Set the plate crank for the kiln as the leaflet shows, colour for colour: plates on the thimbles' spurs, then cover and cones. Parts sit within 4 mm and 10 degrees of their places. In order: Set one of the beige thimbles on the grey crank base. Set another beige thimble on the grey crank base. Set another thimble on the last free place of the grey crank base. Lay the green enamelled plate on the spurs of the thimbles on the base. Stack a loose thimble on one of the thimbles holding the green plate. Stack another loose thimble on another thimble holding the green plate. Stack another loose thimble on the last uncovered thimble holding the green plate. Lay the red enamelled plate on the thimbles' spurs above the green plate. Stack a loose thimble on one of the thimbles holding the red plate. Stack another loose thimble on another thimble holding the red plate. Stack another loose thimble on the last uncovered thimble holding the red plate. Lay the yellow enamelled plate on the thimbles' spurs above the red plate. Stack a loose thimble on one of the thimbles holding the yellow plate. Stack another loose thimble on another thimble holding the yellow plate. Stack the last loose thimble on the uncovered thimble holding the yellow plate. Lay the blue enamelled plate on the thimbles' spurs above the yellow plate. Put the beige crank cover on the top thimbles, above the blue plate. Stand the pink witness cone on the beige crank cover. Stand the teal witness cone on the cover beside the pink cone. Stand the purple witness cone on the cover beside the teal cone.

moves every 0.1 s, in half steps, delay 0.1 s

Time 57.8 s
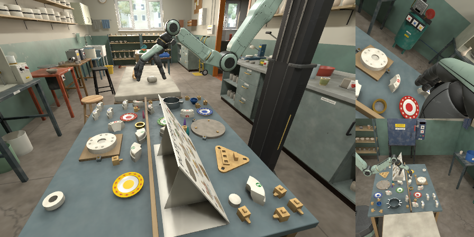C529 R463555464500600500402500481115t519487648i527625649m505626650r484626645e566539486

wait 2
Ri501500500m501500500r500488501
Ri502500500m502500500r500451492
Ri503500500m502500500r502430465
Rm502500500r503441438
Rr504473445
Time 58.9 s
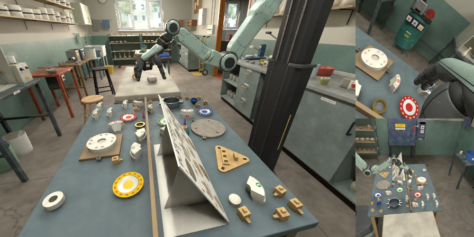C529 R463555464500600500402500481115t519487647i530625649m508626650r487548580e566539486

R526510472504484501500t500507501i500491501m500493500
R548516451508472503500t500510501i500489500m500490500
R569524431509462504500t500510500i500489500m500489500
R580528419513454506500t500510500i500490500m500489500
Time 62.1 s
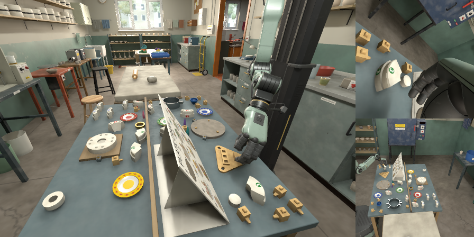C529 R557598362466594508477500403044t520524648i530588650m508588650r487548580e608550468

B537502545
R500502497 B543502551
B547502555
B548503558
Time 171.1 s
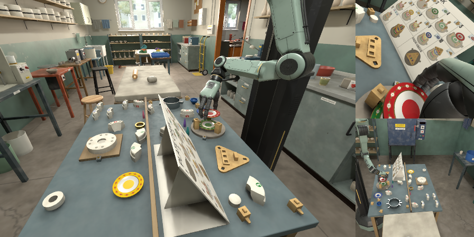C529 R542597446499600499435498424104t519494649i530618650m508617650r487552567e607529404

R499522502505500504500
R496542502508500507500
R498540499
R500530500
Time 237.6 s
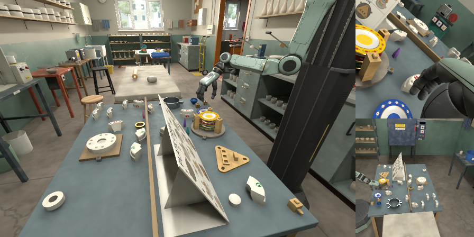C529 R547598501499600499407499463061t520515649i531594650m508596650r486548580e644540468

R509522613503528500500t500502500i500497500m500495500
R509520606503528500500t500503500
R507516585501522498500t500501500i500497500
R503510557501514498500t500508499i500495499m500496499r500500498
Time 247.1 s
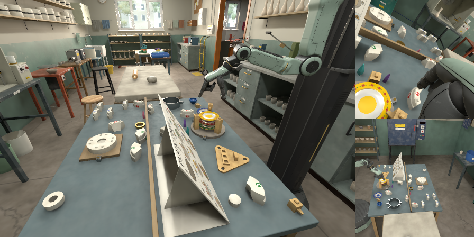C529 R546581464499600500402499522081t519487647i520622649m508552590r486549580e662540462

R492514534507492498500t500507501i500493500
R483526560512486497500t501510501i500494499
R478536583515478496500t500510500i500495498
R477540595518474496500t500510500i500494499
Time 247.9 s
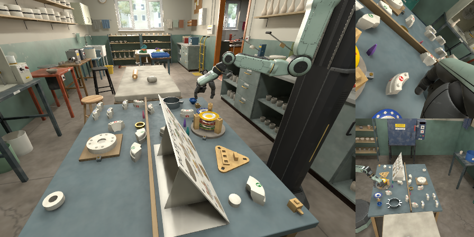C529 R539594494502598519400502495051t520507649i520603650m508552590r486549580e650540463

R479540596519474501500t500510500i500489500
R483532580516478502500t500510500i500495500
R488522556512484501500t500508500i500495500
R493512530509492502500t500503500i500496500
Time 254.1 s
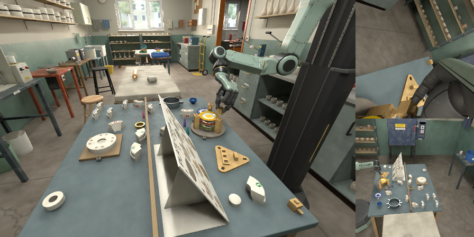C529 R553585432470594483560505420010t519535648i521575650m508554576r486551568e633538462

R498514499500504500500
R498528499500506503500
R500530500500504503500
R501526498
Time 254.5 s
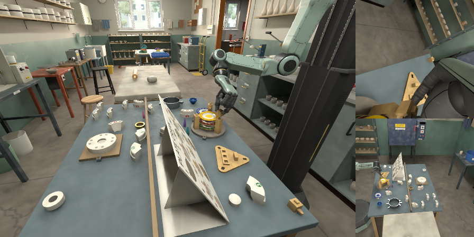C529 R553589432469594484558506419010t519535648i521575650m508554576r486551568e634539462

R500520500
R500516500
hold
R500502500
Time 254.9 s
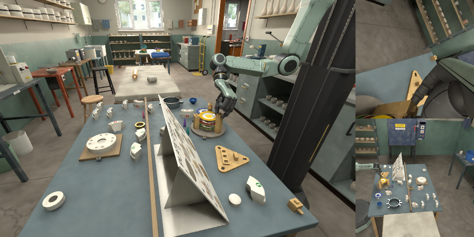C529 R553593432468594484558506418010t519535648i521575650m508554576r486551568e635539462

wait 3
Rt501507498i501494498
Rt500499500i500499500
Ri500501500
hold
Rt500499500i500501500
Ri500501500
Rt500495500i499505500m500500501r500500501
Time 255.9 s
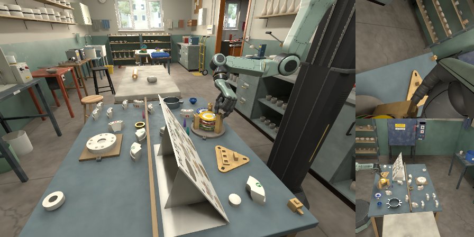C529 R553593432468594484558506418013t518534648i521577650m508554576r486551568e635539462

R500498500t501491500i499508500m500499506r500498505
R500484500t501491500m500500507r500499506
R500468500t501496500i499505500m500500507r500499506
R500454500m500500507r500499506
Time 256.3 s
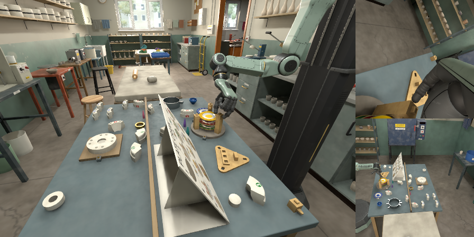C529 R553592432468594484558506418024t519526648i520584650m508553581r487550572e635539462

R500444500m500498505r500499505
R498450499m500499504r500499504
R498466499
R500484500m500501502
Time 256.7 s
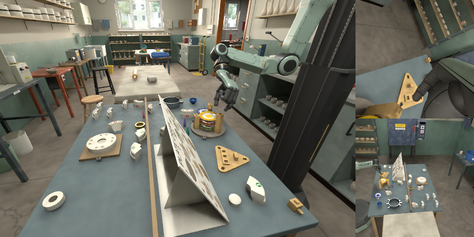C529 R553581432468593484558506418025t519525648i520587650m508552588r487549579e634538462

hold
R500500500
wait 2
Rt500497502i501505502m499500505
Rt500485502i500518502m498504524
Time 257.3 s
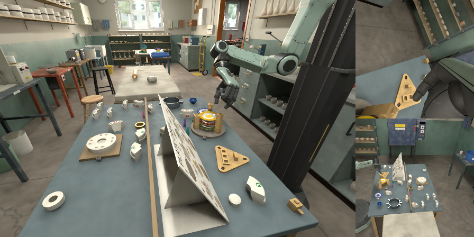C529 R553579432468594484558506418026t519525648i520587650m508553590r487549579e633538462

Rt500473501i507529501m498531550
Rt500469498i507529498m499559552
Rt500477497i507518497m502567532
Rt500487498i506509498m502539509
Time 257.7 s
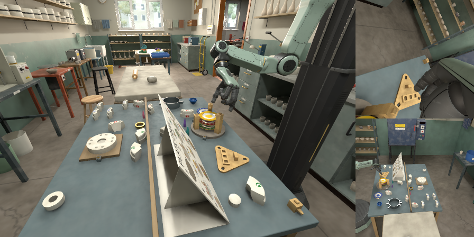C529 R553579432468594484558506418080t519500650i525617651m506581641r487549579e633538462

Rt500495499m502519500
Ri502503499
Rm500505500
hold
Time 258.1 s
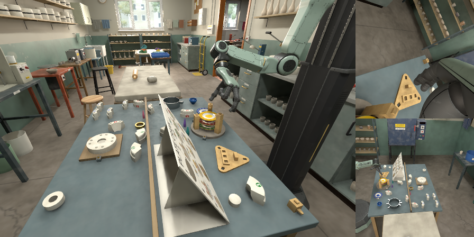C529 R553579432468594484558506418115t519487647i531625649m508624650r487549579e633538462

R501500496500504500500t500502501i500496501m500498500
R509506477501514498500t500505501i500492501m500494500
R518512451501524496500t500508501i500490500m500491500
R528518421502538494500t500511501i500490500m500489500
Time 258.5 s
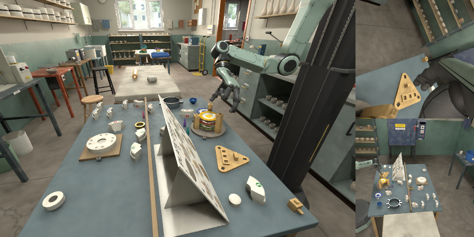C529 R553579430468594486553506416114t519488648i531620650m508623650r487549579e635539462

R536522400502550491500t500510501i500490500m500489500
R539522397502552491500i500490500m500489500
R536520404499550492500t500504499i500489500m500489500
R532520409496548492500t500503498i500489500m500489500
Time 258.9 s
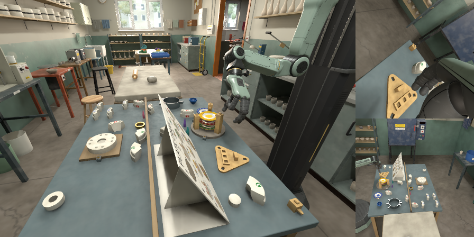C529 R560584410472596499522506403087t519502651i530607650m508609650r487549579e647540461

R530520413496546492500t500506499i500489500m500489500
R532520417495544494500t500508500i500489500m500489500
R530518418495542494500t500510500i500495500m500489500
R529518420495540494500t500511500i500495500m500495500
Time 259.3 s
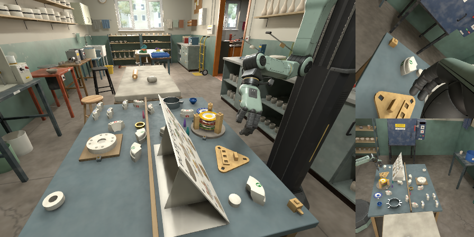C529 R567589391480598507486504401067t519508649i530593650m508595650r487549579e652540462

R527518423495540494500t500510500m500496500
R526518425494538495500t500510500
R526518425494538495500t500501500i500497500m500497500
R526516427494538495500t500500499i500499500m500499500
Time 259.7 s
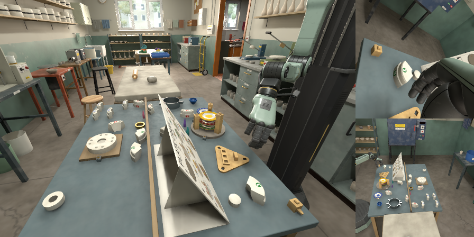C529 R573593374487599510457503410049t519520649i530588650m508588650r487549579e650540459

R526516427494538495500t500502500m500501500
R527518426494538495500t500505500i500499500m500499500
R527518426494540495500t501510499i500497499m500497499r500500497
R529518424492542497500t500502500i500501500m500501500r500500501
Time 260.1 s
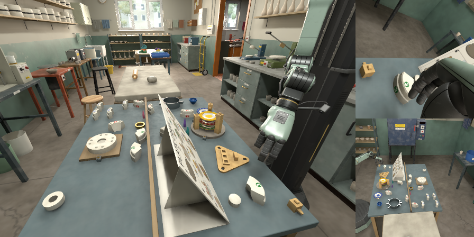C529 R579597358494599509432502426045t519523649i530587650m508587650r487549579e646539451

R528518421491542496500m500502500r500500501
R529518420491542496500
R531518421492542497500
R527516433491536498500
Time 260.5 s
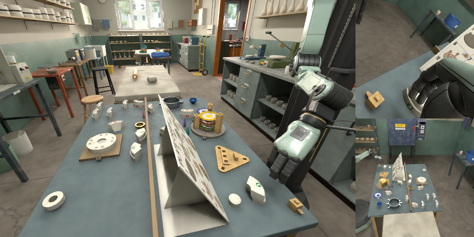C529 R586601340499600504412501452043t520525649i530587650m508588650r487549580e642536436

R520512450493528500500
R510506473496516499500
hold
hold
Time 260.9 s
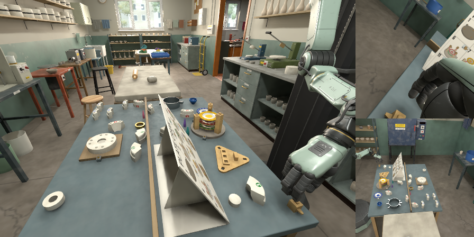C529 R590604328500600500404500472043t520525649i530587650m508588650r487549580e641532422

hold
R500500500
hold
hold
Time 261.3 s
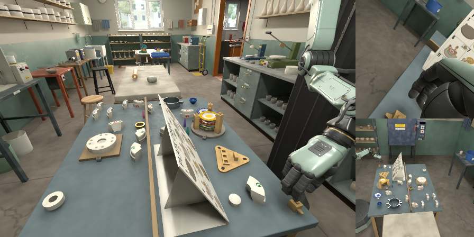C529 R590604328500600500404500472043t520525649i530587650m508588650r487549580e641532423

hold
hold
hold
R502520501t500504500i500496500m500497500
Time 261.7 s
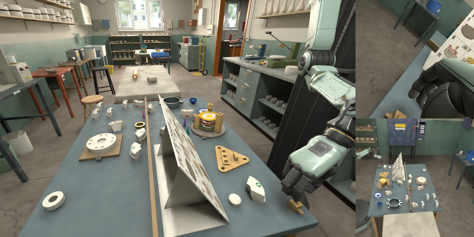C529 R590604328500600500404500472043t520525649i530587650m508588650r487549580e641532423

R502542501t500502500i500499500m500499500
R500556500500498500500t500507499i500496499m500497499r500500498
R500558500t500502500i500498500m500498500r500499500
R500546500500500500500t500503500i500498500r500499500
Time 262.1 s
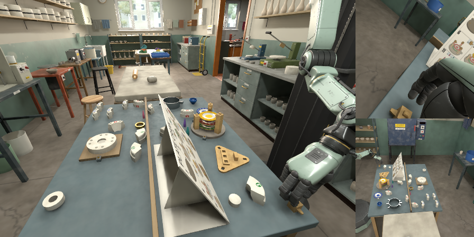C529 R590612328500600500404500471038t520528649i530585650m508586650r487549579e641531421

R502528501t500507498i500496499m500496499r500500498
R500512500t500499500i501500500m500501500r500501501
Ri500501500m500500501
R500500500m500501501r500500502
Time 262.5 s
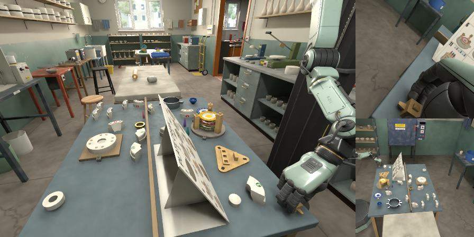C529 R590620328500600500404500471029t520534648i531581649m508583649r487548578e640529418

Rm500499500
Rt500501500i500499500m500498499
Rt500505500i500496500m500495500
hold
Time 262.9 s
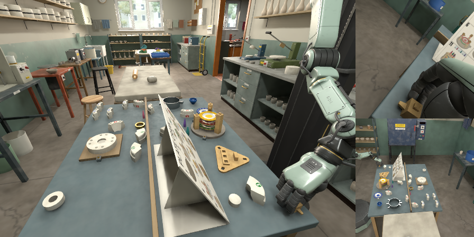C529 R590620328500600500404500471033t520530648i531583650m508583649r487548580e640529418

Ri500496500m500496500
Rt500503500i500496500m500495500
Rt500503500i500496500m500495500
Rt500499500i500496500m500500499
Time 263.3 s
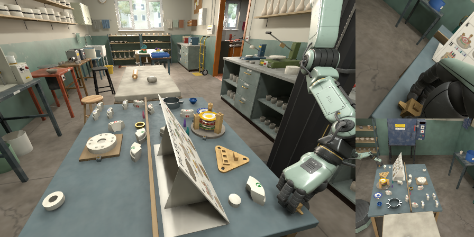C529 R590620328500600500404500471024t520534649i531578650m508577650r487548580e640529418

Rt500503499i500499500m500499499
Rt501510497i500497499m500496498r500500497
Rt501517495i499495498m500492497r500500496
R500496500t501518495i499493498m499491497
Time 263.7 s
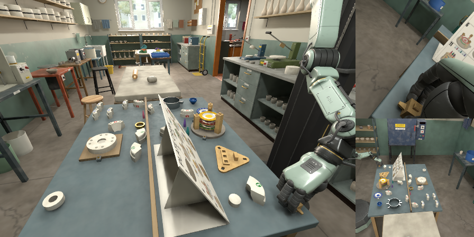C529 R590620328500600500404500471022t520535648i531576650m508577649r487548578e640529418

R500474500r500500496
R499450502t501516496
R492436514501496498500r500500497
R484430525501492498500r500501497
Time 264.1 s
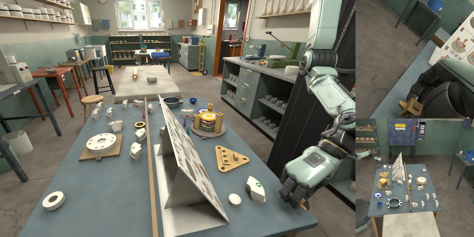C529 R590612329500600500404500471021t520536648i531577650m508576649r487548574e641531420

R478432536501488498500
R465442558503480500500i499492498r500501497
R453452577504474498500
R444464593504470498500r500501497
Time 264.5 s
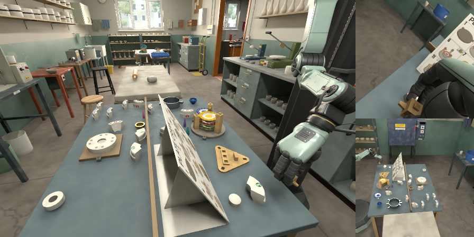C529 R584598339501600501409501459021t520536648i531577650m508576649r487550570e641535433

R438474601502468497500
R436482604501468498500
R437484603503468500500r500501499
R438486601503470500500
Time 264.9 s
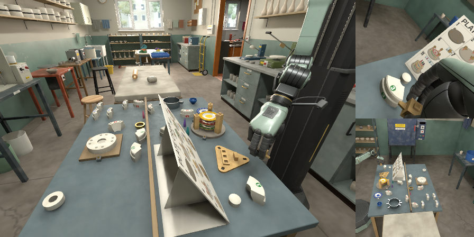C529 R571592362502600503421503438021t520536648i531576650m508576649r487551568e643539449

R439488599502472501500
R440492598502474501500
R440492595500476500500
R441492593500474500500
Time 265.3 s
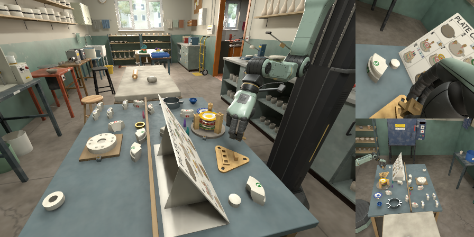C529 R558590384501600503436503423021t520536648i531576650m508576649r486551567e644540456

R441494593500470503500
R442494596500466503500
R440494598500462500500
R438494601500456500500
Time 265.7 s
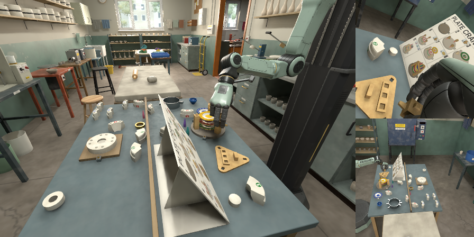C529 R545588406500600502457502410021t520536648i531576650m508576649r486551567e638539457

R436496604501450498500
R437496603501448498500
R442496596501448498500
R449498586501452498500
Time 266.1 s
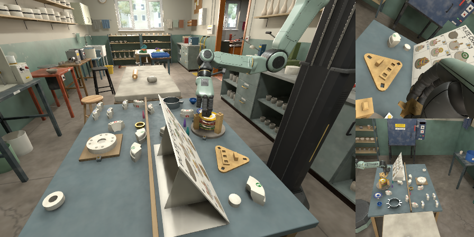C529 R531587429499600500493500400021t520536648i531576650m508576649r486551567e618534461

R460498568501462498500
R472498544501472498500
R487498521503486500500
R498498503503496500500
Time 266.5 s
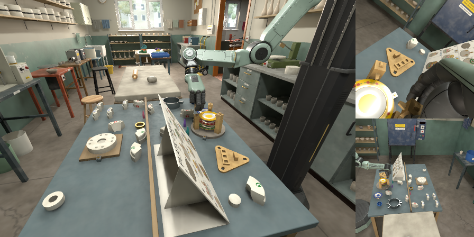C529 R524587442500600499519499402021t520536648i531576650m508576649r486551567e599525466

hold
R501500498
hold
hold
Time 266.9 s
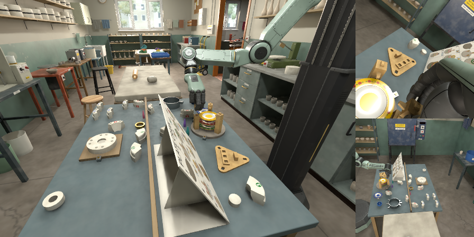C529 R524587442500600500520500402021t520536648i531576650m508576649r486551567e598524466

hold
R502514501497498500500
R502526504496496499500
R500528503496498499500
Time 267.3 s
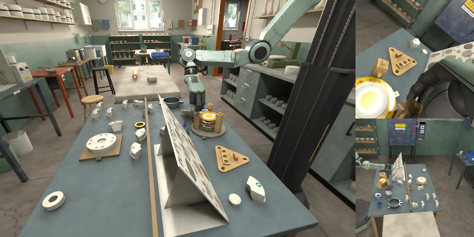C529 R524589442500600499521499402021t520536648i531576650m508576649r486551567e598524466

R499526502
R499522502
R500516500
hold
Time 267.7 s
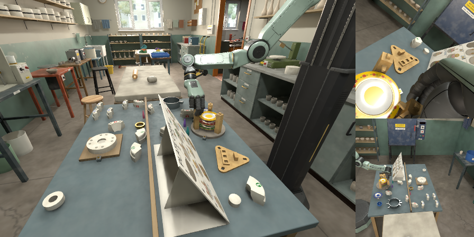C529 R524595443501600497522497402021t520536648i531576650m508576649r486551567e596523466

hold
R500500500
Rt500515496i499492497
hold
hold
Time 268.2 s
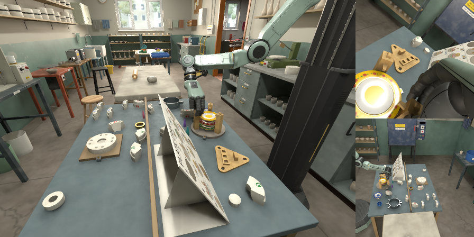C529 R524595442500600497522497402021t520536648i531576650m508576649r486551567e596523466

Rt500508498i499496499m500496498
Rt501500500i500500501m500500501
Ri500501500m500501500
Rt500499500i500501500m500501500
